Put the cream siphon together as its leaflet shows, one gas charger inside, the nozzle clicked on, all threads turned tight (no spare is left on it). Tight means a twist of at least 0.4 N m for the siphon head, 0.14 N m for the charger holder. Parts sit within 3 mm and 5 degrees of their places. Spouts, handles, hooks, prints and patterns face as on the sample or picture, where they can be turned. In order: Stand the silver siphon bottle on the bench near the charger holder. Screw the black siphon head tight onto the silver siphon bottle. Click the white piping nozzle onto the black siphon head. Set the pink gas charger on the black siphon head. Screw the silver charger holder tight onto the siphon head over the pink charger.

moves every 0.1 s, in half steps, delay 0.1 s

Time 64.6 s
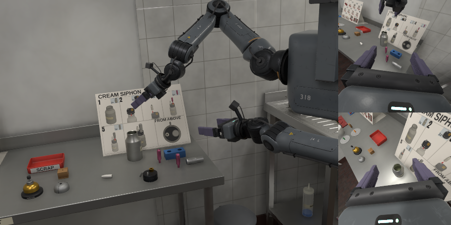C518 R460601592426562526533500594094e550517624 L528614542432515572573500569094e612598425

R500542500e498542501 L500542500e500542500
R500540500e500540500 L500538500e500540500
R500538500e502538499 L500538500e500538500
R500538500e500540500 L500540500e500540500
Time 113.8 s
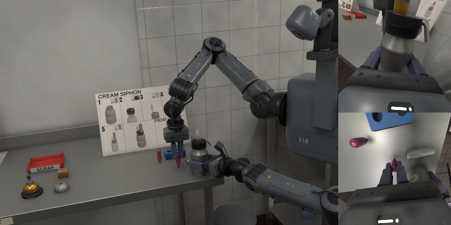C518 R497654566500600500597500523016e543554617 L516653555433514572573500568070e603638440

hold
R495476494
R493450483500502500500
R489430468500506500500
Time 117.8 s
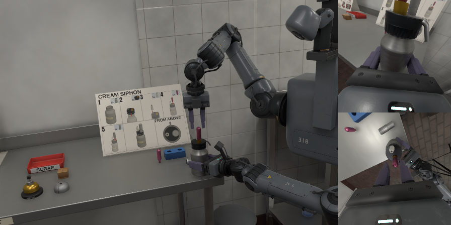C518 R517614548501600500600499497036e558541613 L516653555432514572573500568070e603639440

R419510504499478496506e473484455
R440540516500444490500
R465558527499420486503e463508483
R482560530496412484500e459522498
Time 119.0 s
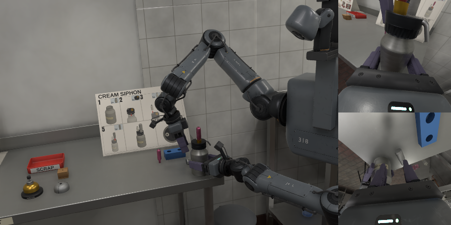C518 R506646567531595506495495600047e540546605 L516653555433514572573500568070e603638440

R512542526493472493500
R505518511
hold
hold
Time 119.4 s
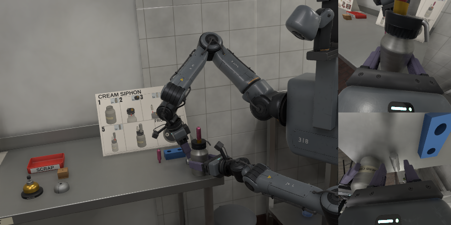C518 R509654572534594508477500597049e538548606 L516653555432514572573500568070e603638440

hold
hold
R504522502
R507544503
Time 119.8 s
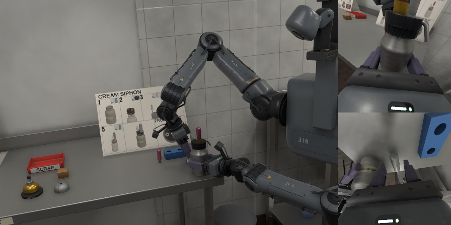C518 R509654572533594508477500597049e538548606 L516653555433514572573500568070e603638440

R510546503500498500500
R507538503500498500460
R504520502500500500460
R500506500501500502460
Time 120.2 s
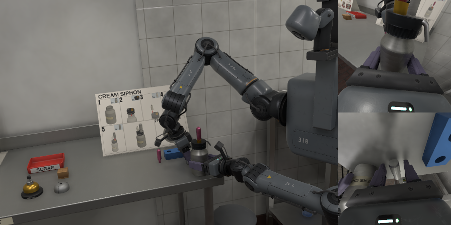C518 R510663572534594508476500597049e534553607 L516653555433514572573500568070e603638440

hold
R500500500500500500467
hold
hold
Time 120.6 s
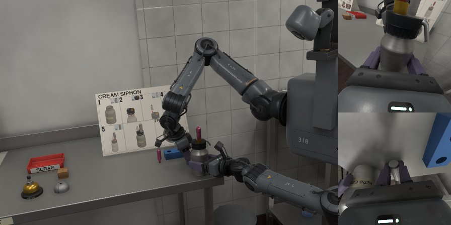C518 R510664572533594508476500597026e534553608 L516653555433514572573500568070e603638440

hold
hold
hold
R496468498494498499500
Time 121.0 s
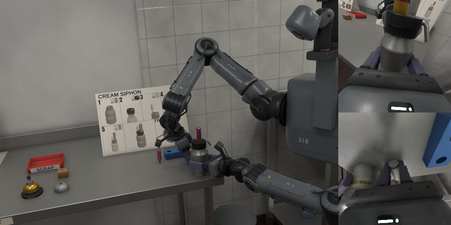C518 R511664572533594508476500597026e534553608 L516653555433514572573500568070e603638440

R493436493487492499500
R484412484472478498500
R481398477453466497500
R481396474443460499500e553496543
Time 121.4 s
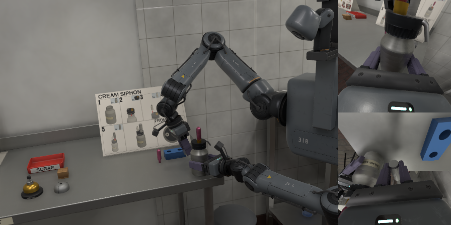C518 R508648570534594497465516592026e541548610 L516653555433514572573500568070e603638440

R483400473437456506500e546508546
R485404472437456511500
R485404472437458516500
R487408472436460521500
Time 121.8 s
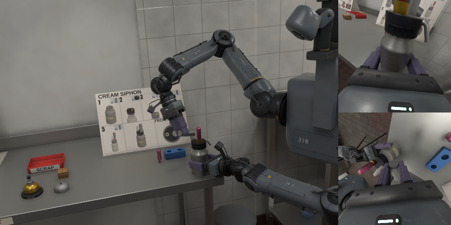C518 R504626564534587464437549560026e553548618 L516653555433514572573500568070e603638440

R490412473435462527500
R494420475436466531500
R495426476439470534500
R499434478439472539500
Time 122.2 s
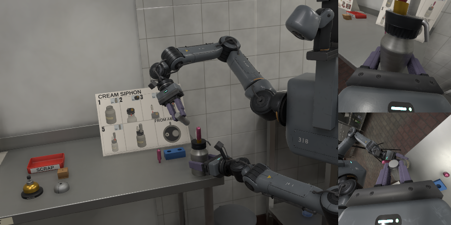C518 R502607558530569435414550513026e561556629 L516653555433514572573500568070e603638440

R503442480442476542500
R509452481443482544500
R519462482449486542500
R545488480462492532500
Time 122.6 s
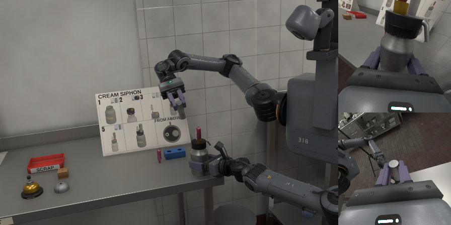C518 R504595554524545414403517481026e565578642 L516653555433514572573500568070e603638440

R565514478476496522500
R567524476
R552522477497500502500e531540509
R529514486
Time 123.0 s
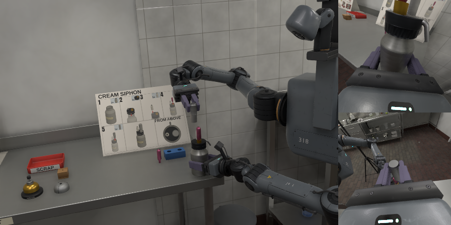C518 R517597548521534409403500477026e575595648 L516653555432514572573500568070e603638440

hold
hold
hold
hold
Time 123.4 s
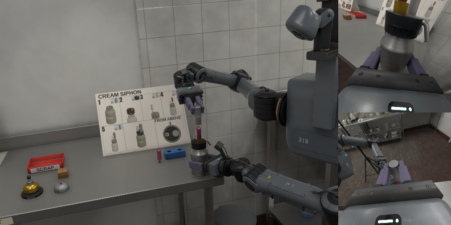C518 R519599547521534408403500477026e577598648 L516653555432514572573500568070e603638440

hold
hold
R499518498502500499500
R499538498
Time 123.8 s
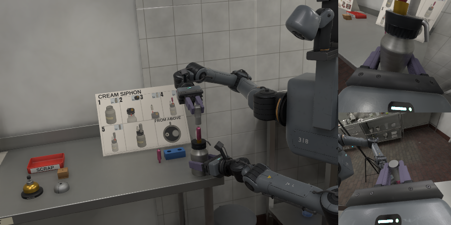C518 R519599547521534408403500477026e577598648 L516653555432514572573500568070e603638440

R500546500
R501546502
R498544501
R498542501
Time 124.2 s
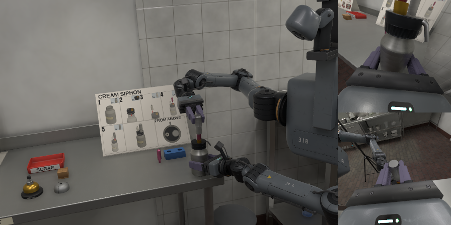C518 R519609547521534409403500477026e579597648 L516653555432514572573500568070e603638440

R500534500
R500524500
R500514500
hold
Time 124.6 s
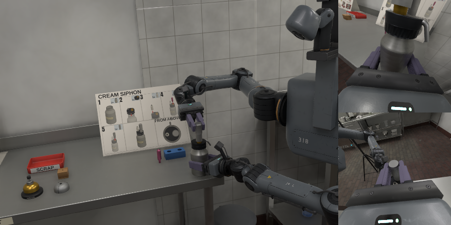C518 R519616547521534409403500477026e579596648 L516653555432514572573500568070e603638440

hold
R500498500500500500513
hold
hold
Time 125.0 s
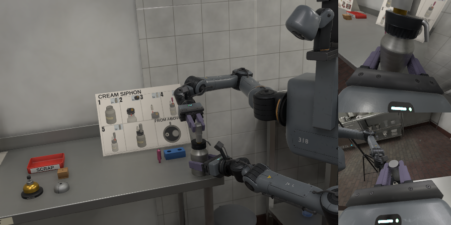C518 R519617547521534409403500477026e580596648 L516653555432514572573500568070e603638440

hold
hold
hold
hold
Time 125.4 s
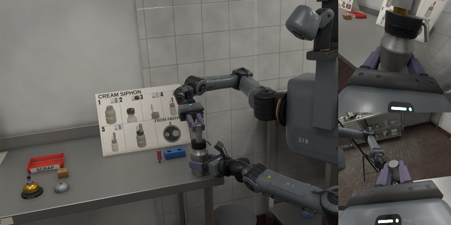C518 R519616547521534409403500477026e580596648 L516653555432514572573500568070e603638440

hold
R498500501503500500500
R498500501508500501500
R498498501518500504500
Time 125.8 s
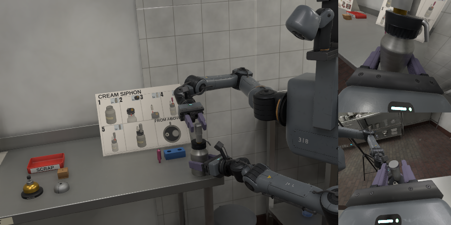C518 R519616547521536409403500477039e580596648 L516653555432514572573500568070e603638440

R500498500533500508500e483450490
R500500500545500512500
R500500503551500513500
R500500503554500513500
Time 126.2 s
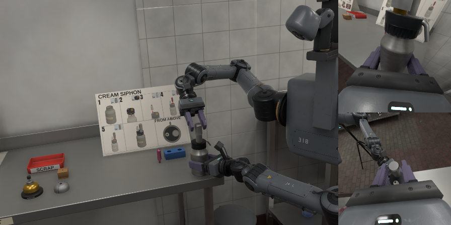C518 R519616547518561423403500478039e576585646 L516653555432514572573500568070e603638440

R500502503555500512500
R500502503554498513500
R498502504554498513500
R498504504555500515500e461410429
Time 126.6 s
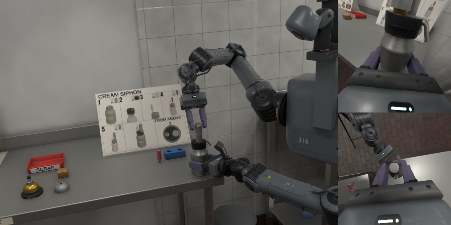C518 R519617548511589455403500477039e568565637 L516653555432514572573500568070e603639440

R498504504554500513500e459420423
R498504501548500512500e464428420
R498504501536500509500e470450435
R498504501524498505500
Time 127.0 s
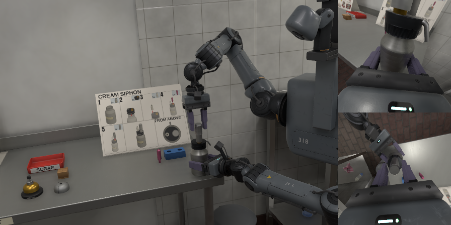C518 R519618548502600492403500478039e560546620 L516653555433514572573500568070e603639440

R501502502512498503500
hold
hold
R498500501
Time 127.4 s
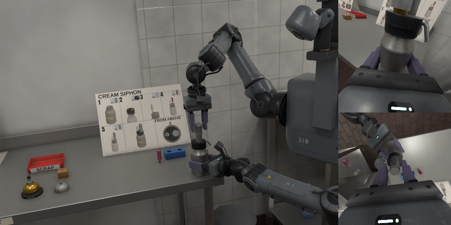C518 R519618549500600501403500477039e558541614 L516653555432514572573500568070e603638440

hold
hold
R500500500500500500461
hold
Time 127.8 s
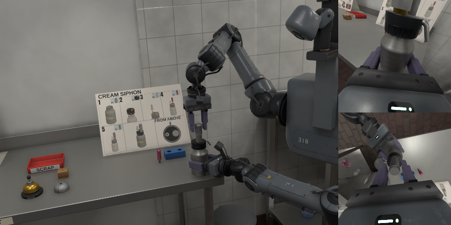C518 R519618549500600500403500477039e558541614 L516653555432514572573500568070e603638440

hold
hold
hold
hold
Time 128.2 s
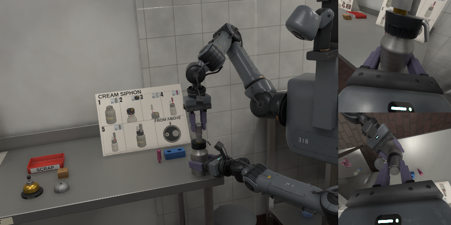C518 R519618549500600500403500477027e558541614 L516653555432514572573500568070e603639440

hold
hold
hold
R500502500
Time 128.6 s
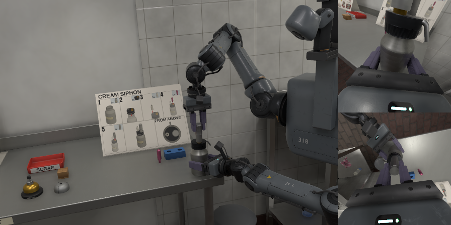C518 R519618549500600500403500477026e558541614 L516653555432514572573500568070e603638440

R500502500500506500500
R500504500500530500500
R500504500500556500500
R500504500500582500500
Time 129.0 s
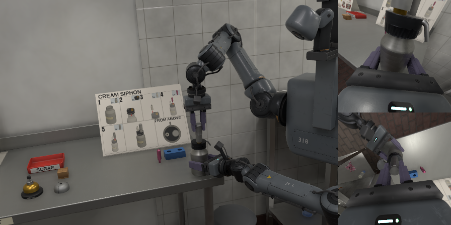C518 R519618549500600500400500493026e558542614 L516653555433514572573500568070e603638440

R500504500500600500500
R500504500500608500500
R499504498500612500500e500500500
R500504500500612500500e506496498
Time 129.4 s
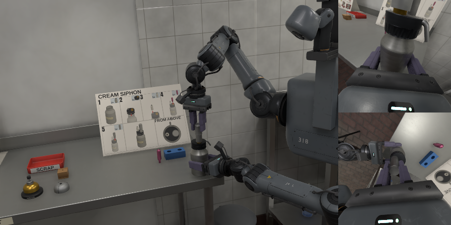C518 R519618549500600500423500564026e555544615 L516653555433514572573500568070e603639440

R500504500500610500500
R500504500500610500500
R499504498500610500500
R499504498500610500500e509494499
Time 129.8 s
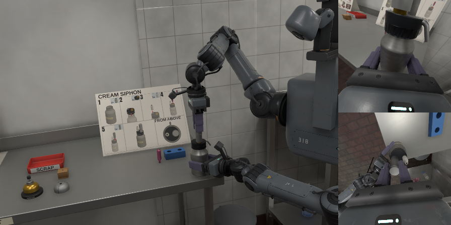C518 R519618549501600500496500600026e555544615 L516653555433514572573500568070e603639440

R500504500500610500500
R500504500500612500500e498504504
R500504500500610500500
R500504500500610500500
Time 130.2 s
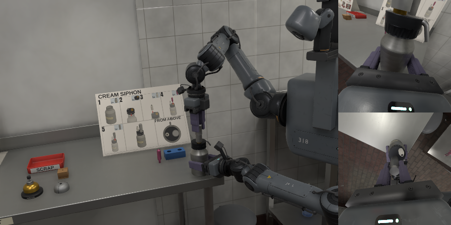C518 R519618549500600500572500569026e556544615 L516653555433514572573500568070e603639440

R500504500500612500500e508492497
R500504500500612500500
R500504500500610500500
R498504501500610500500e492508503
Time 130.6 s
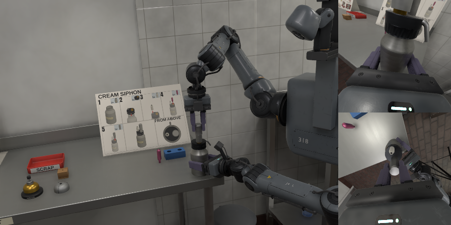C518 R519618549500600500600500492026e556543616 L516653555433514572573500568070e603638440

R500504500500610500500
R500504500500610500500e509492496
R500504500500606500500
R500504500500588500500
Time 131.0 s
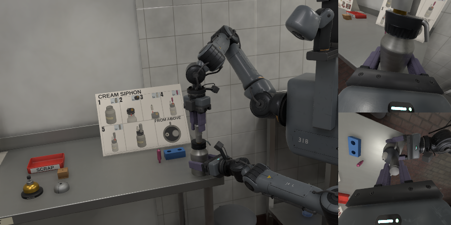C518 R519618549500600500561500420026e556543615 L516653555433514572573500568070e603638440

R500504500500564500510e496502501
R500502500500534500509
R500500500500506500500
R500500500500474500500
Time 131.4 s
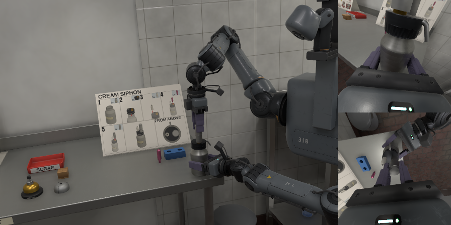C518 R519619549500600500526500403034e556543615 L516653555433514572573500568070e603638440

R500500500500446500500
R500500500500420500500
R500500500500404500500
R500500500500398500500
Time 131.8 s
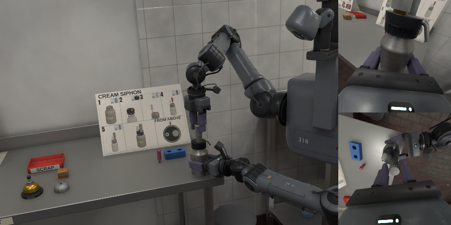C518 R519619549500600500567500426035e557543615 L516653555432514572573500568070e603638440

R500500500500394500500e515488494
R498500501500394500500e503498498
R500500500501394502500e491508504
R500500500501394502500
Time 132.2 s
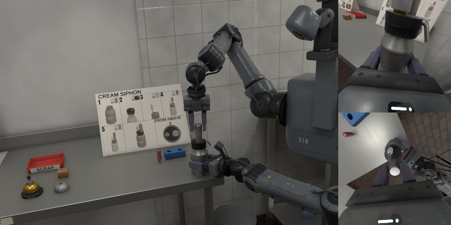C518 R519619549500600500600500498035e558541614 L516653555432514572573500568070e603638440

R500500500500394500500
R500500500500396500500
R498500501500396500500e494506502
R500500500500394500500e488510504
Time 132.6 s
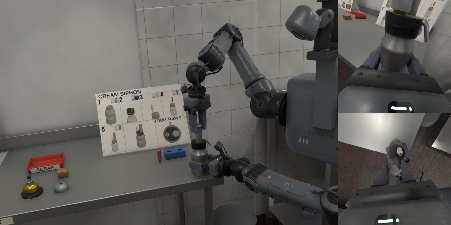C518 R519618549500600500570500571035e559541614 L516653555432514572573500568070e603638440

R500500500501394502500
R500500500501396502500
R500500500500396500500
R500500500500394500500e492506503
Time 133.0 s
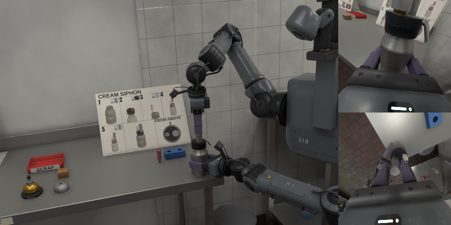C518 R519619548500600500497500600035e558541614 L516653555432514572573500568070e603638440

R498500501500394500500
R498500501500394500500
R501500502500396500500
R500500500500396500500e502500499
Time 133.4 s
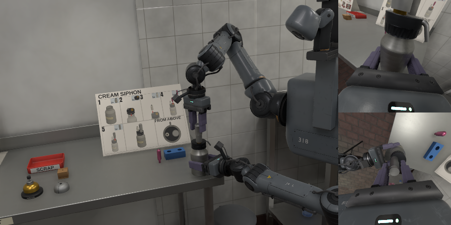C518 R519619549500600500425500566035e559541614 L516653555432514572573500568070e603638440

R500500500501394502500e484512504
R500500500501394502500
R500500500500398500500
R500500500500418500500
